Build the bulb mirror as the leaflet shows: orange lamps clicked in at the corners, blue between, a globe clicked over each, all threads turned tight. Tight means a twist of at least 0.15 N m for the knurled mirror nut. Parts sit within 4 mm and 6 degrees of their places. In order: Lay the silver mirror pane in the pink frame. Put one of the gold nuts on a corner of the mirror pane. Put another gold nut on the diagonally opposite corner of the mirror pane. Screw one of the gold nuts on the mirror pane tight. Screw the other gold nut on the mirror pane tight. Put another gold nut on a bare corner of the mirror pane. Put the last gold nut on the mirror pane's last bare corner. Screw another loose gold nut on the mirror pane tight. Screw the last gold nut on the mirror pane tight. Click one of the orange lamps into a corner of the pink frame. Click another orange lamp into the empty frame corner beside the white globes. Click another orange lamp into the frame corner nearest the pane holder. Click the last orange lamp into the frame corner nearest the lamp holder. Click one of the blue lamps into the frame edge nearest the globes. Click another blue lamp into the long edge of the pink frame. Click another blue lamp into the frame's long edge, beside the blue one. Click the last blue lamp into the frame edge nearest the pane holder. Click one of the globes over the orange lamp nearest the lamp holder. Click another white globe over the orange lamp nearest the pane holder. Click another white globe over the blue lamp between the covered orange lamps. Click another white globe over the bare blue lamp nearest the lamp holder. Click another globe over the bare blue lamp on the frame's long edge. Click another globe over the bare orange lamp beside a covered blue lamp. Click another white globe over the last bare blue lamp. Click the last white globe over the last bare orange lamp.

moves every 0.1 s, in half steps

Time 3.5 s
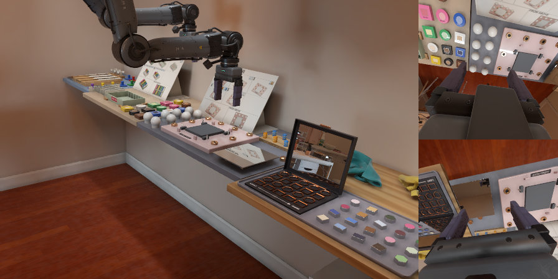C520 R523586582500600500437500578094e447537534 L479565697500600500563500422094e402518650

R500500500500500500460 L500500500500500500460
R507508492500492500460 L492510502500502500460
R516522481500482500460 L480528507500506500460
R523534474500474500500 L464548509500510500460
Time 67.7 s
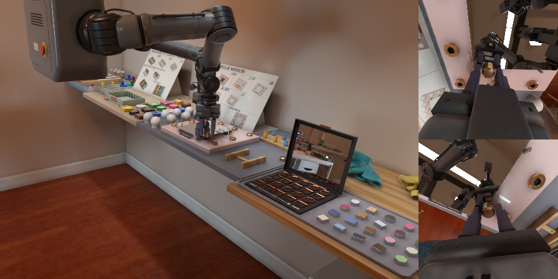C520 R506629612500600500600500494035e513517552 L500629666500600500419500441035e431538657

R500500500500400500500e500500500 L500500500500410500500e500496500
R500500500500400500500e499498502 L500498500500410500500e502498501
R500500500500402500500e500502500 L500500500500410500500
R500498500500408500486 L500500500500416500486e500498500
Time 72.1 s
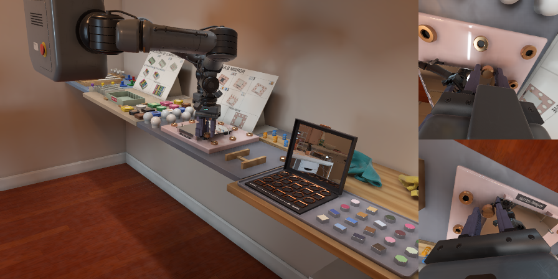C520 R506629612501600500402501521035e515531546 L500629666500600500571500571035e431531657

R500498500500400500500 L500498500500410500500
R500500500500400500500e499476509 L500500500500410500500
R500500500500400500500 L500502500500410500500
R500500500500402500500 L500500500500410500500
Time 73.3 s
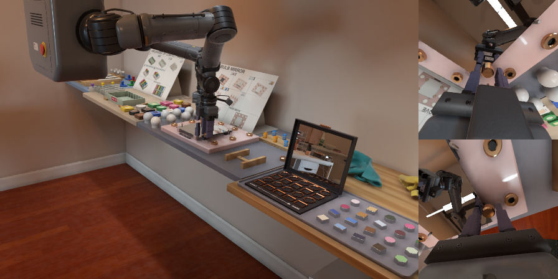C520 R506629612500600500551500414035e513517552 L500629666500600500403500525035e431538657

R502498501500400500500e498500499 L500500500500410500500e503498499
R500498500500400500500e499498502 L499502497500410500500e501496505
R500500500500402500500e499502502 L499500502500410500500
R500500500500400500500e500500500 L500498500500410500500e502500501
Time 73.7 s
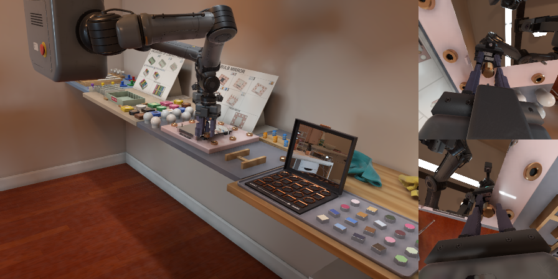C520 R506629612500600500597500474035e512516552 L500629666500600500410500456035e431538657

R500500500500400500500e500500500 L500500500500410500500
R500500500500400500500e500498500 L501500498500408500500e502500497
R500500500500400500500e500502500 L498500499499408502500e503496495
R500500500500400500500e500500500 L500498500500410500500
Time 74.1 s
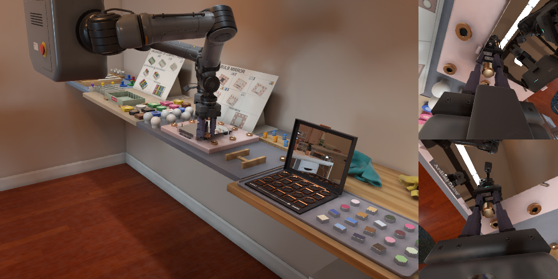C520 R506629612500600500587500550035e512516552 L500629666500600500460500409035e431538656

R501500498500408500484e499498502 L500500500500418500484e499500502
R500500500500446500500 L499500502500452500500
R500500500500494500500 L500500500500494500500
R500500500500546500500 L500500500500540500500
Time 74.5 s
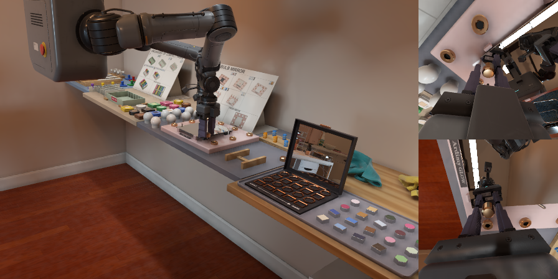C520 R506629612500600500571500570033e512516552 L500629666500600500482500402033e431538657

R500500500500584500500 L501500498500576500500
R500500500500596500500 L502500501500588500500
R500500500500600500500 L502500501500590500500
R500500500500600500500 L500500500500590500500e497474505
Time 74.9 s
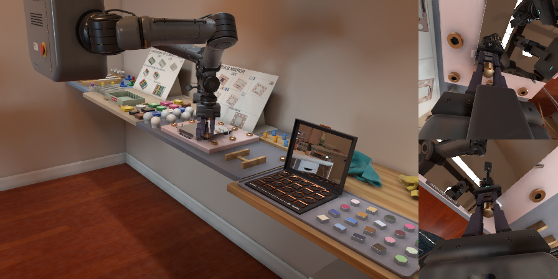C520 R506629612500600500600500503026e514521549 L500629666500600500424500435027e431535657

R500500500500600500490 L500500500500590500500
R500500500500600500500 L500500500500590500500
R500500500500598500500 L500500500500590500500e498490499
R500500500500598500500 L500500500501590498500e500498504
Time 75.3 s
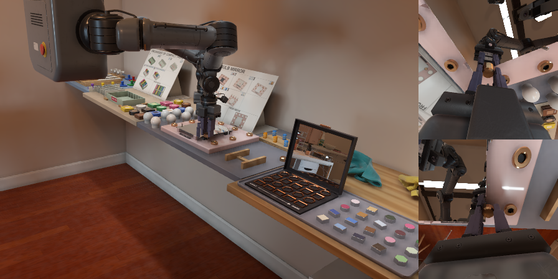C520 R506629612500600500574500432026e515527547 L500629666500600500400500499027e431531657

R500500500501600498500 L500500500501590498500
R500500500501600498500 L500500500500592500500e497500501
R500500500502600501500e502518489 L500500500500592500500
R500500500502600501500 L498500499500590500490e501500503
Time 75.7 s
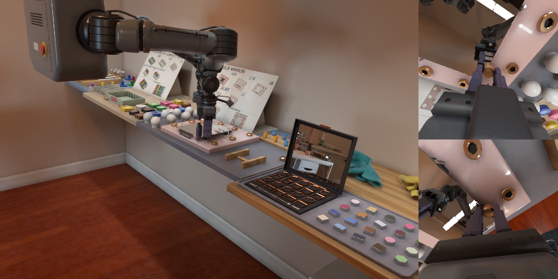C520 R506629612500600500506500400027e515531545 L500629666500600500423500564027e431530658

R500500500500602500500e499512497 L497500501500592500500e500504504
R500500500500602500500e499500502 L499500502500592500500e501504503
R499502502500600500500 L499500502500592500500e500500500
R497502501500600500500e500502500 L499500502500592500500e499500502
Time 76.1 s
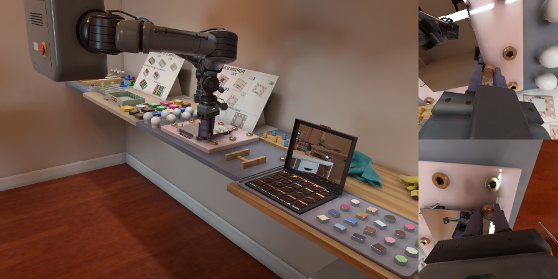C520 R506629612500600500435500424027e515533545 L500629665500600500482500598027e431531658

R497500501500602500500e500496500 L499500502500592500500
R500500500500602500500 L499500502500592500500e500498500
R500500500502602501500e501498498 L499500502500592500500e500504500
R500502500500602500500 L500500500500592500500e500504500
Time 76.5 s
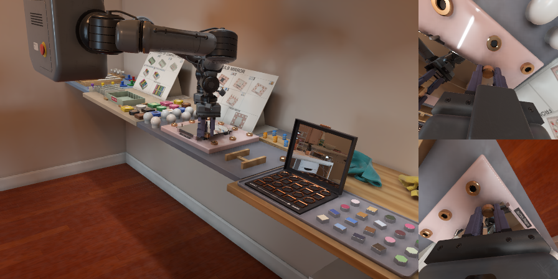C520 R506629612500600500400500492027e515533545 L500629666500600500550500586027e431530658

R500500500500602500500e501506498 L500500500500592500500e501500498
R500500500501602498500e500496500 L500500500500592500500e503498499
R500500500501602498500 L500500500500594500500
R500500500500600500500e500514496 L500500500500594500500e500490500
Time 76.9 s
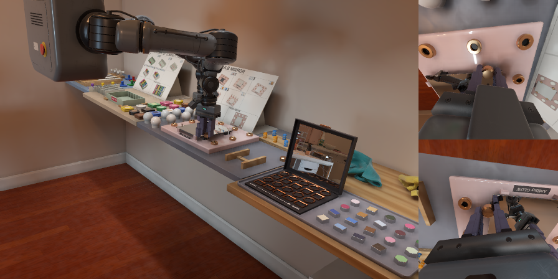C520 R506629612501600500423500564027e515534545 L500629666500600500594500533027e431530658

R500500500502594501500 L501500498500586500500
R500500500500560500500 L500500500500552500500
L498500499500518500500
hold
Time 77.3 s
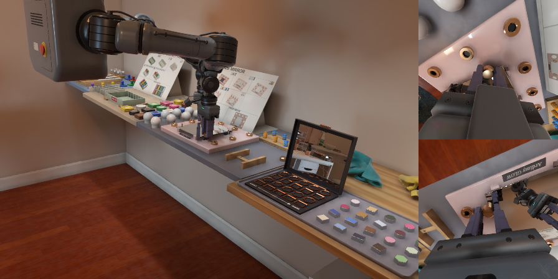C520 R506629612500600500450500587027e515536544 L500629666500600500600500502026e431528658

hold
R500502500500500500511 L500500500500502500512
hold
hold
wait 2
